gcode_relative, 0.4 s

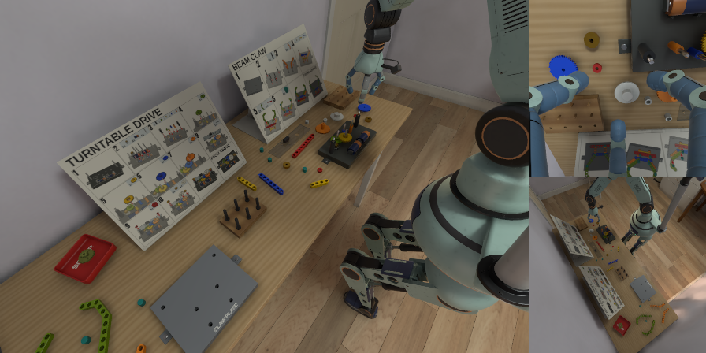R 355 -252 851, 0 0 -100, 60 80 0, 65, tips 0 -41 147, 35 20 147, -35 20 147. Base. Camera 108 572 1355, 44 -48 -76, -79 -62 -6

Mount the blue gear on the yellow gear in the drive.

G91 G1 X1.1 Y-58.7 Z-0.3 A0.1 B-0.3 C-30.1 S65.3
